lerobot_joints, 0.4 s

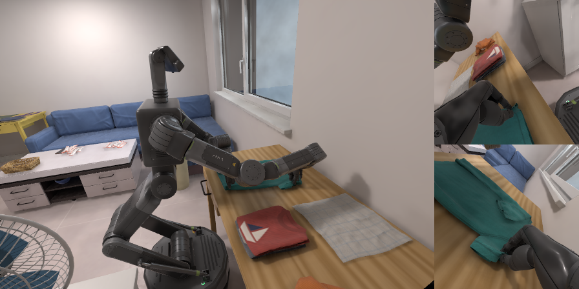R joints 61 17 -32 47 72 -89 -79, 589 -162 791, 0 0 -100, -1 100 0, 0, tips 13 39 125, 21 52 126, 3 52 126, -12 47 121, -28 49 109. L joints 43 14 -70 117 44 -75 1, 277 -104 793, 0 0 -100, -11 99 0, 0, tips 15 -40 125, 17 -53 126, 6 -45 63, -10 -43 56, -22 -42 51. Torso joints 258. Base. Camera 89 -903 1362, 16 91 -39, 98 -21 -7
{"right_j1.pos": 60.6, "right_j2.pos": 16.8, "right_j3.pos": -32.2, "right_j4.pos": 47.1, "right_j5.pos": 71.9, "right_j6.pos": -88.7, "right_j7.pos": -78.9, "right_grip.pos": 0, "right_thumb_x.pos": 13.4, "right_thumb_y.pos": 39.0, "right_thumb_z.pos": 125.1, "right_index_x.pos": 20.7, "right_index_y.pos": 51.6, "right_index_z.pos": 126.0, "right_middle_x.pos": 3.3, "right_middle_y.pos": 51.6, "right_middle_z.pos": 125.8, "right_ring_x.pos": -12.4, "right_ring_y.pos": 46.7, "right_ring_z.pos": 121.5, "right_little_x.pos": -28.1, "right_little_y.pos": 49.3, "right_little_z.pos": 109.5, "left_j1.pos": 43.1, "left_j2.pos": 14.2, "left_j3.pos": -70.2, "left_j4.pos": 117.1, "left_j5.pos": 44.5, "left_j6.pos": -75.0, "left_j7.pos": 0.8, "left_grip.pos": 0, "left_thumb_x.pos": 15.2, "left_thumb_y.pos": -39.6, "left_thumb_z.pos": 125.1, "left_index_x.pos": 16.8, "left_index_y.pos": -53.2, "left_index_z.pos": 126.1, "left_middle_x.pos": 6.3, "left_middle_y.pos": -44.7, "left_middle_z.pos": 62.7, "left_ring_x.pos": -9.9, "left_ring_y.pos": -42.5, "left_ring_z.pos": 55.9, "left_little_x.pos": -21.9, "left_little_y.pos": -41.7, "left_little_z.pos": 50.7, "t1.pos": 257.7, "forward.pos": 0.0, "left.pos": 0.0, "turn_left.pos": 0.0}

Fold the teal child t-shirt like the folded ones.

{"right_j1.pos": 61.9, "right_j2.pos": 16.3, "right_j3.pos": -31.8, "right_j4.pos": 52.4, "right_j5.pos": 71.4, "right_j6.pos": -90.4, "right_j7.pos": -71.6, "right_grip.pos": 0, "right_thumb_x.pos": 19.4, "right_thumb_y.pos": 74.0, "right_thumb_z.pos": 108.3, "right_index_x.pos": 19.2, "right_index_y.pos": 31.4, "right_index_z.pos": 116.7, "right_middle_x.pos": 4.9, "right_middle_y.pos": 42.2, "right_middle_z.pos": 121.0, "right_ring_x.pos": -12.3, "right_ring_y.pos": 47.3, "right_ring_z.pos": 121.2, "right_little_x.pos": -28.0, "right_little_y.pos": 49.2, "right_little_z.pos": 109.5, "left_j1.pos": 43.6, "left_j2.pos": 15.2, "left_j3.pos": -69.5, "left_j4.pos": 118.7, "left_j5.pos": 45.4, "left_j6.pos": -75.9, "left_j7.pos": 1.1, "left_grip.pos": 1, "left_thumb_x.pos": 18.9, "left_thumb_y.pos": -73.3, "left_thumb_z.pos": 108.4, "left_index_x.pos": 23.0, "left_index_y.pos": -18.2, "left_index_z.pos": 107.6, "left_middle_x.pos": 6.3, "left_middle_y.pos": -44.7, "left_middle_z.pos": 63.1, "left_ring_x.pos": -10.1, "left_ring_y.pos": -42.7, "left_ring_z.pos": 55.7, "left_little_x.pos": -21.4, "left_little_y.pos": -41.5, "left_little_z.pos": 50.9, "t1.pos": 257.8, "forward.pos": 0.0, "left.pos": 0.1, "turn_left.pos": 0.0}
